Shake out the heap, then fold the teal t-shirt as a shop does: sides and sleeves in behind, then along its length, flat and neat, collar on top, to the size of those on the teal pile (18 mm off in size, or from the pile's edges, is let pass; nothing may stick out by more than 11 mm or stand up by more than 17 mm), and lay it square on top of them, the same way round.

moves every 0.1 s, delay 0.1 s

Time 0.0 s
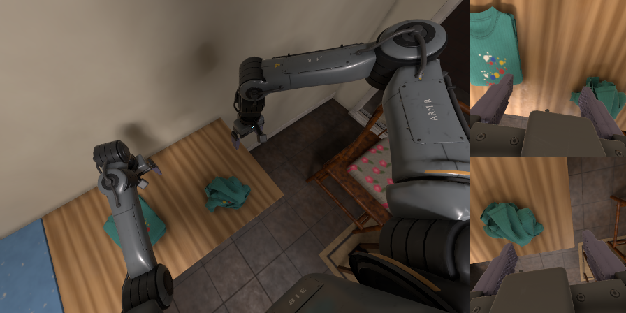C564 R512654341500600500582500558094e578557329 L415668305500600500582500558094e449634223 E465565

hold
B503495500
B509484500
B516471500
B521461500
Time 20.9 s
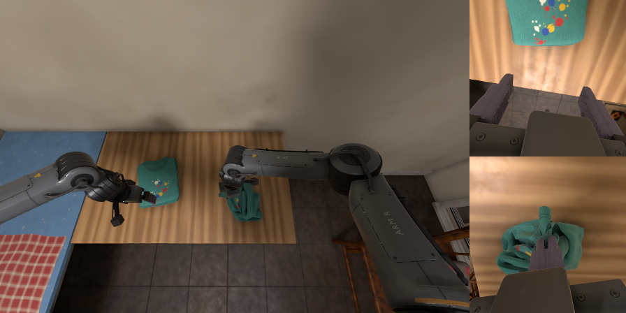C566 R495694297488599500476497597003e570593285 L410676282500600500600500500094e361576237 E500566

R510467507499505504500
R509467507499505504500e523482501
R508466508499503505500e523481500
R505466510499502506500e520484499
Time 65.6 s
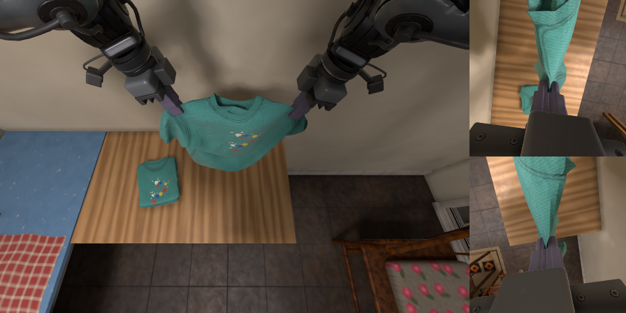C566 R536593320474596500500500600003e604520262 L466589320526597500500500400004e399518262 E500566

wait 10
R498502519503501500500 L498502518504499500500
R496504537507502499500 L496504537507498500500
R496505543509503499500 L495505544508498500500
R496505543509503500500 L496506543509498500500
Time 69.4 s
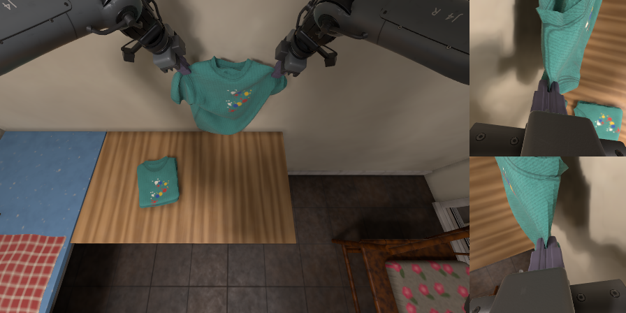C566 R532606369476591534509467594003e585532279 L463602369524591534509533406004e413531277 E500566

hold
hold
hold
hold
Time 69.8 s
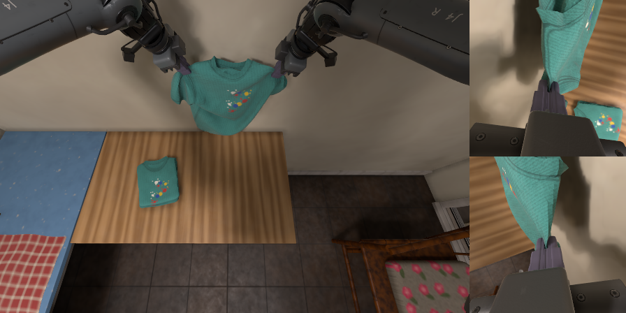C566 R532606369476591534509467594003e585532279 L463602369524591534509533406004e413531277 E500566

hold
hold
hold
R501516503501500499500 L500517502501500501500
R501533505502500498500e498513507 L500534505502500502500e500513506
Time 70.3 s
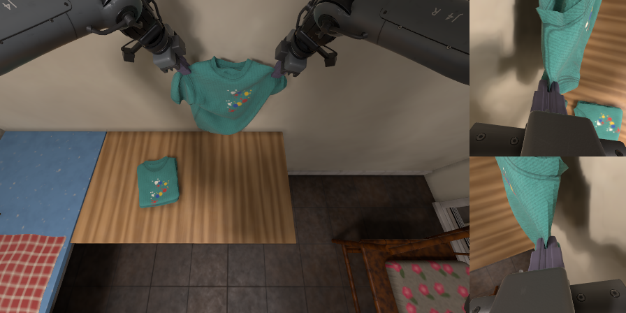C566 R532606370476591535509467594003e585533280 L463603370524591535509533406004e413532278 E500566

R500541505502500498500e497516508 L500541505503499502500e501516507
R500538505503501498500 L500537505503499502500
R500536497503501498500 L500536497502499502500
R500534489503501499500 L500534489503499501500e486520502
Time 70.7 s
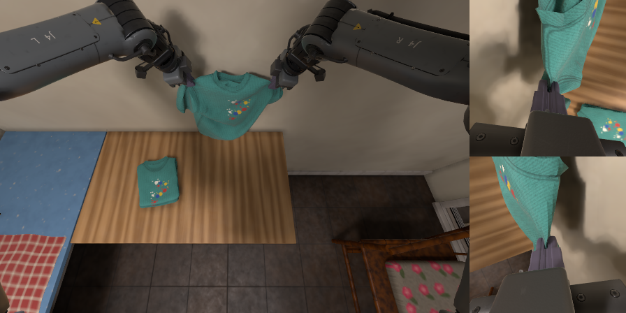C566 R532624371479590537508464593003e585541283 L463621371521590537509536407004e413539281 E500566

R501533486503501499500 L500533486503500501500e483520500
R501532485 L499533485502500501500e487516500
R500530480502500499500 L499529480502500501500
R500528473502500499500 L499528473502499501500
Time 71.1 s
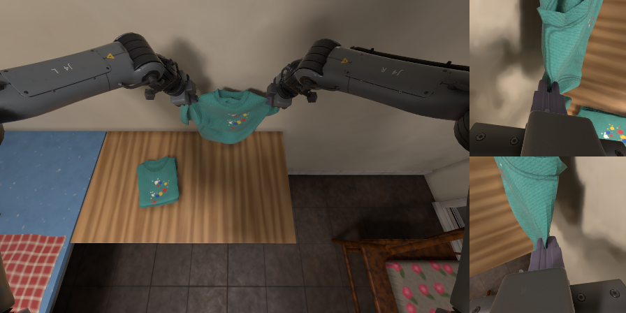C566 R532638365481589541508460591003e590546283 L463636365519589541509540409004e406547280 E500566

R500527469502500498500e519516496 L500528470502499501500
R501526470502501498500 L500527470502500502500e483517495
R501527470502501499500e517520496 L499527469502500502500
R500526470502500499500e516521496 L499526470502500501500
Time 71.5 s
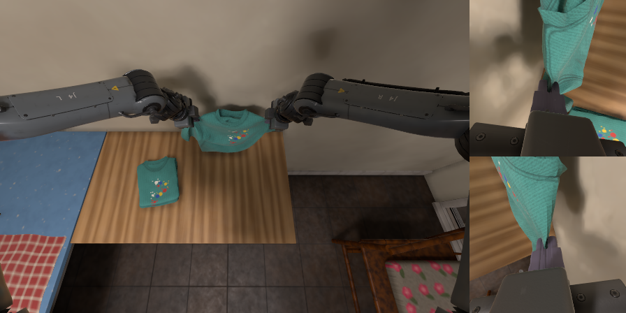C566 R532651351483588544508457590003e597554281 L463648351517588544508543410004e399553278 E500566

R500526471502500499500e511517497 L500526471502500501500
R500527471502500499500e505512499 L500527470502499501500
R500527470502500498500e504514499 L500527470502499502500
R501526470502501498500e505517499 L500527470e493520497
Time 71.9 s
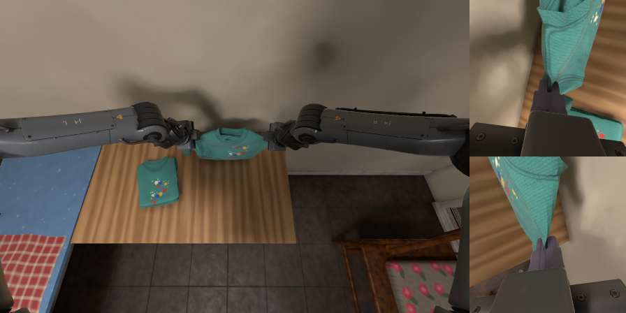C566 R533662338485587546507454589003e601561281 L462660338515587547508546411004e395559277 E500566

R501526470502501499500e508523497 L500527470502500501500e489526495
R500527470502500499500e507525496 L499527470502500501500e491524495
R500527469502500499500 L499527470502500502500
R500526471502500499500 L499526471e495524495
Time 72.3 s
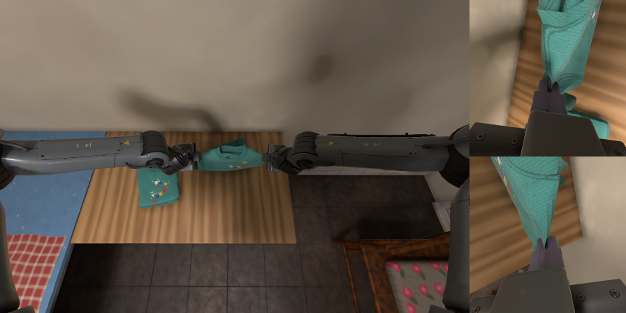C566 R533675325487586549507452587003e603571279 L462672324513586549507548413004e392569276 E500566

R500525472502500498500e504527495 L500526471502499501500e493528493
R500524472503501498500e505530493 L500525472503499502500e496527494
R501524472504501499500e504527493 L500525472504500502500e495527491
R500524472503500499500e505528490 L500525472504500501500e494528489
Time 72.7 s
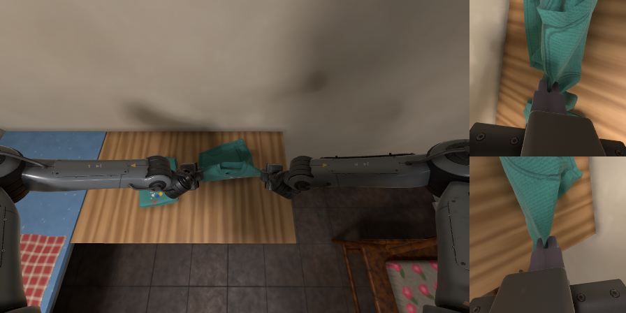C566 R533686312490585552506448585003e605583277 L463683312511585552507552415004e390582272 E500566

R500524472503500499500e505528489 L499526472503500501500e494529487
R501524473504500498500e503527489 L499525473503500502500e497527489
R500524473503500498500e499524492 L500524473503500502500e500525490
R499524472503500499500e495522494 L500525472503500501500e502524491
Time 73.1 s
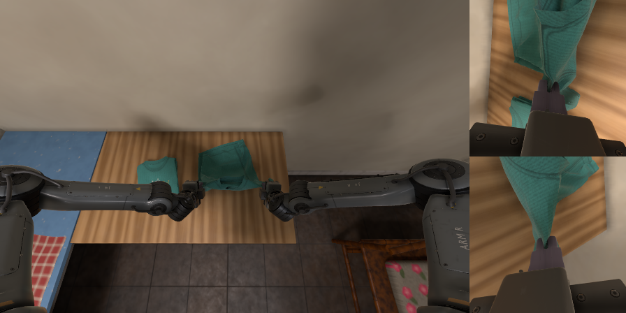C566 R533697299492583556505444583003e606595272 L462695299508583556505556417004e388594267 E500566

R499523473504500499500e492521495 L500525473504499501500e506524493
R501523472503501499500e488520498 L500524473504500501500e512523497
R501524473503501499500e479518503 L500524473504500502500e518523500
R500523473504500498500e471516507 L499524473e522525500
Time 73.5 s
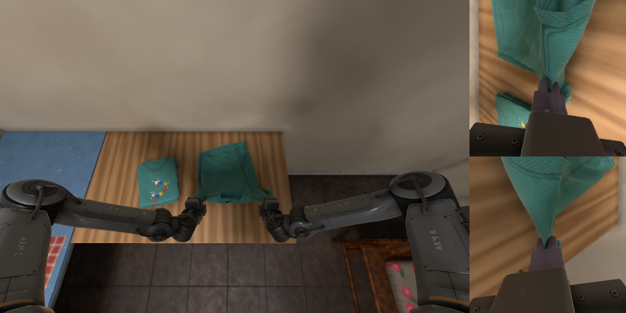C566 R533707287494580559505441580003e600604271 L462706286507580560505559420004e393605265 E500566

R500521471503500498500e474521501 L500523471503500502500e523526498
R499519470502500498500e487534485 L500521470503500503500e524529495
R500518469502500497500e494542472 L501520469502499503500e520533486
R501518468502501497500e489543469 L500520469502499503500e516536477
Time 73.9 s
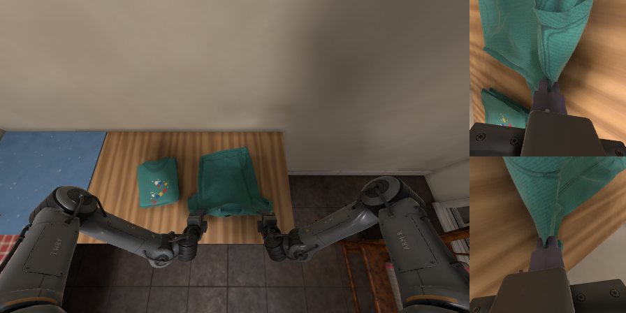C566 R533717273496578562502438578003e594618265 L463716273504578562502562422004e402618261 E500566

R500518469502501497500e484539469 L499520469502500503500e516536474
R500517472502500497500e483534471 L499518471502500503500e516531475
R500510483e488520482 L500511483e511518484
Re495506494 L500503495
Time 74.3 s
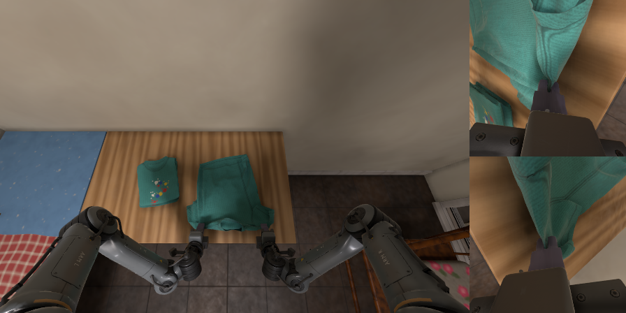C566 R533724260500577563499437577003e588631254 L462724260500577564500564423003e408630252 E500566

R500500503501500500500
hold
hold
hold
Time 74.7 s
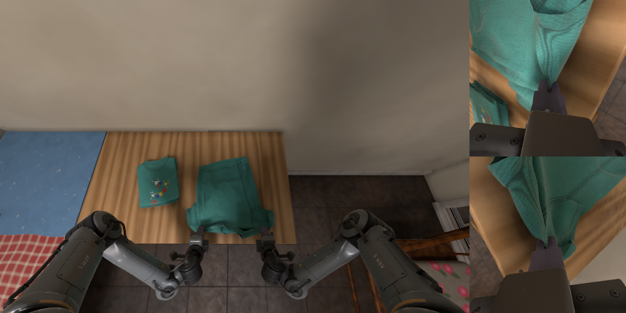C566 R533725260500577564499436577003e588631253 L462725260500577564500564423003e408630252 E500566

hold
hold
hold
hold
hold
R500500500
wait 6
R500500500500500500527
hold
hold
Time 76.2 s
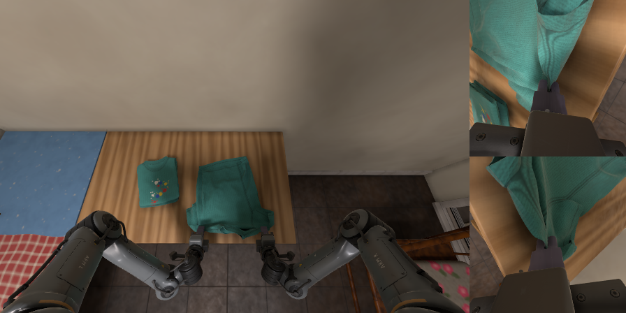C566 R533725260500577564499436577006e588631253 L462725260500577564500564423003e408630252 E500566

hold
hold
hold
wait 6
Re504503494
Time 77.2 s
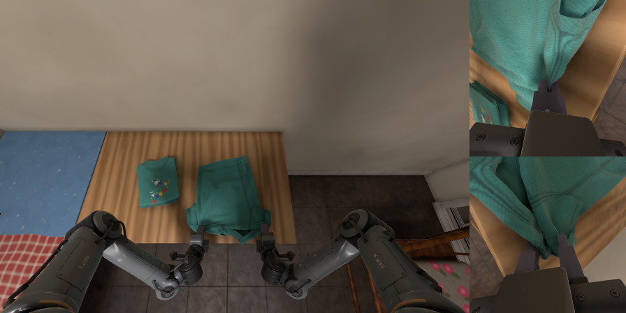C566 R533725260500577564499436577030e588631253 L462725260500577564500564423003e408630252 E500566

Re511507483
Re516509475
R500500500e516509471
Re515509470
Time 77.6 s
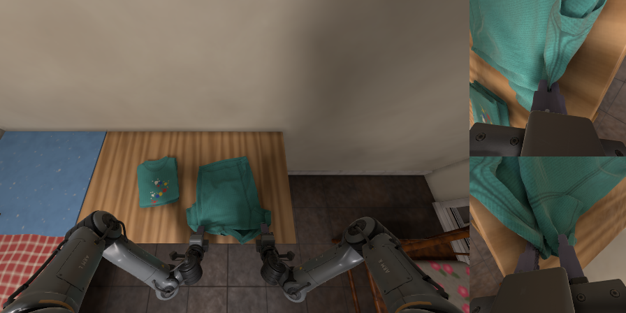C566 R533725260500577564499436577030e594635244 L462725260500577564500564423003e408630252 E500566

Re514509470
Re512508470
Re510507469
Re509506468
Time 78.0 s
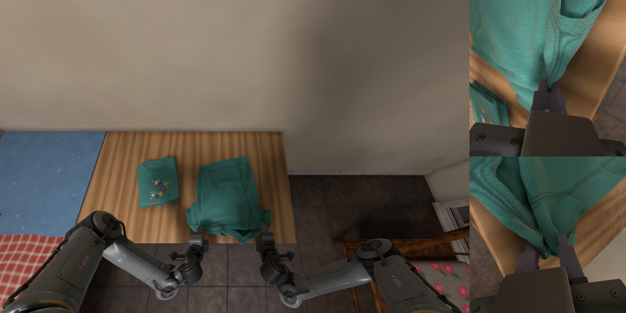C566 R533724260500577564499436577030e600638230 L462725260500577564500564423003e408630252 E500566

Re507505468
Re505504468
Re503504468
Re501504468
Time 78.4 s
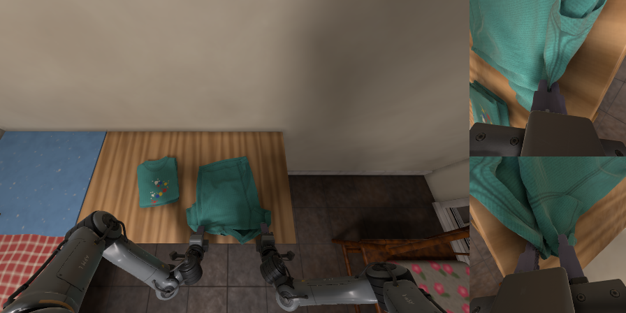C566 R533725260500577564499436577030e602641216 L462725260500577564500564423003e408630252 E500566

Re499503468
Re497503468
Re496502468
Re494502467
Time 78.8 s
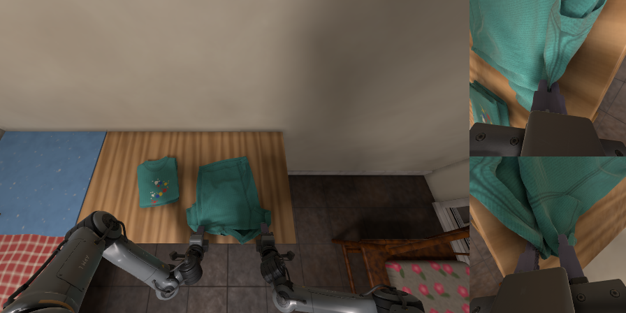C566 R533725260500577564499436577030e601642201 L462725260500577564500564423003e408630252 E500566

Re491501467
R500496496e494499474
R500489489
R500485486
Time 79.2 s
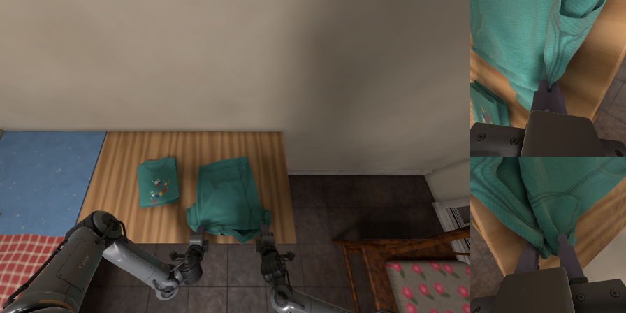C566 R533723259500577564499436577030e600641190 L462725260500577564500564423003e408630252 E500566

R500485485
R502486489496500500500
R506487496491501500500
R508486503487501500500
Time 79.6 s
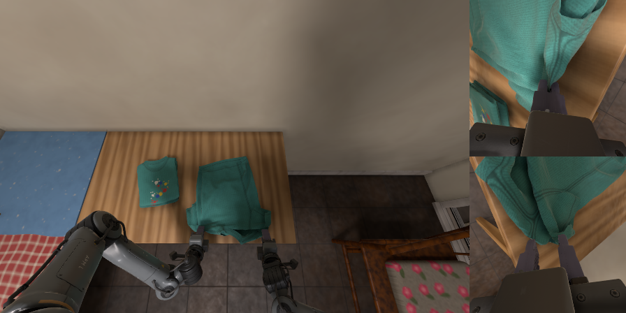C566 R534717253500580561500439580030e603639188 L462725260500577564500564423003e408630252 E500566

R508486503486500500500
R508486502486500500500
R508486501486500500500
R508485502486500501500
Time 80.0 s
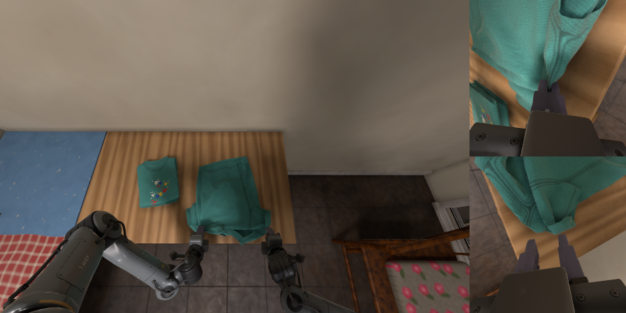C566 R538710254500591542500458591030e609636191 L462725260500577564500564423003e408630252 E500566

R507485502486500501500
R507489500490500500500
R503496499495500500500
R501499500
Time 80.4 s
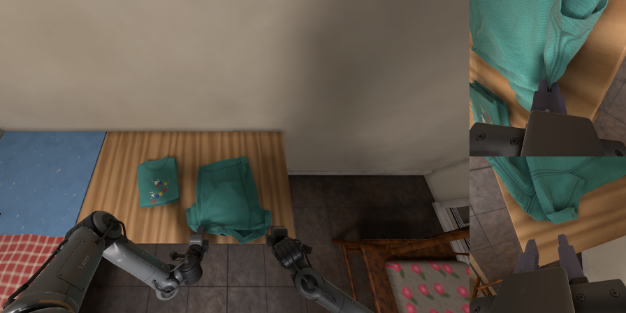C566 R541705255500597526500474597030e606635182 L462725260500577564500564423003e408630252 E500566

hold
hold
hold
hold
R495503500498494499505
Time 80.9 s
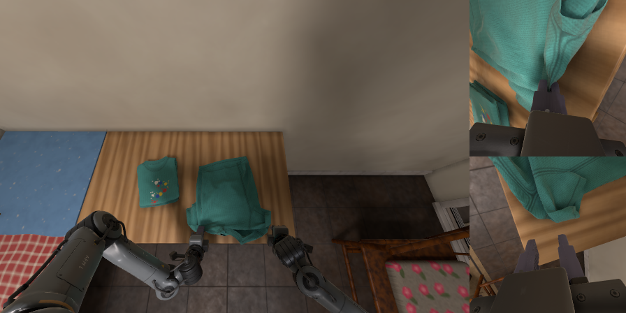C566 R541705255500597526500474597030e606635181 L462725260500577564500564423003e408630252 E500566

R491505500496488498500
R490505501495487498500
R492506501495487498500
R491506500495487499500
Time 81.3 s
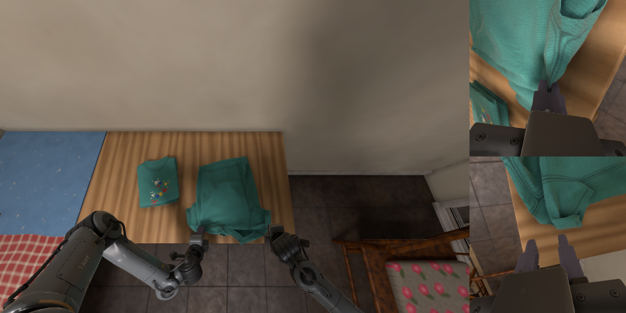C566 R537707255499598520483480597033e597639178 L462725260500577564500564423003e408630252 E500566

R491505500494487499500
R491505500494487498500
R491505501495487498500
R492505501495487498500
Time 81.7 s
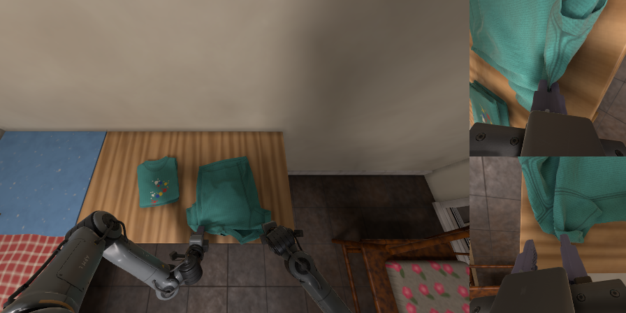C566 R533709255498599511464490593035e586643177 L462725260500577564500564423003e408630252 E500566

R491505500495487499500
R491505501495487499500
R492504501495488498500
R496502501497493499500
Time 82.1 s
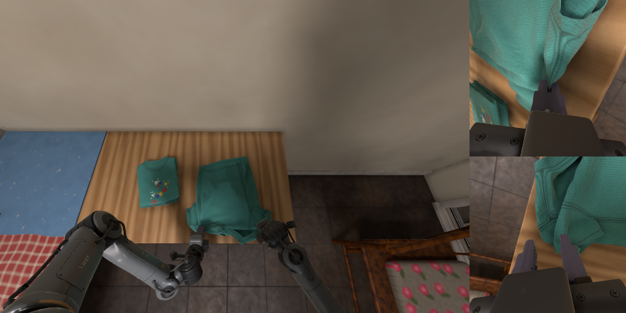C566 R530712255499600502445497584035e578646179 L462725260500577564500564423003e408630252 E500566

hold
hold
R499500500
R499501500500500500496
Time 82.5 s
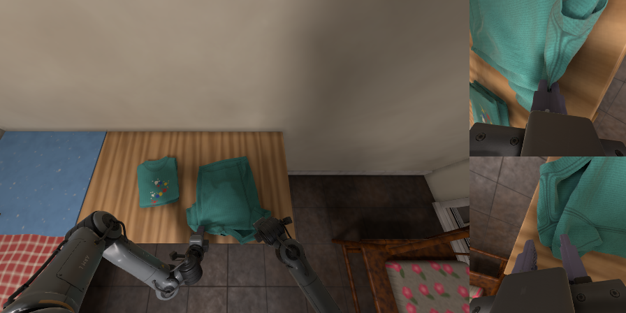C566 R529712256499600501442499581035e577646179 L462725260500577564500564423003e408630252 E500566

R497507497500501500500
R495513495500502500500
R494515494500503499500
R493515494500503500500
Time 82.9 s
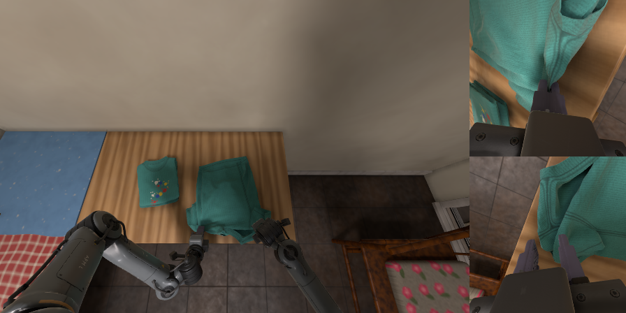C566 R527716254500600500444500583031e580646182 L462725260500577564500564423003e408630252 E500566

R493516494500502500500
R494516494500502500500
R496517498
R497518500
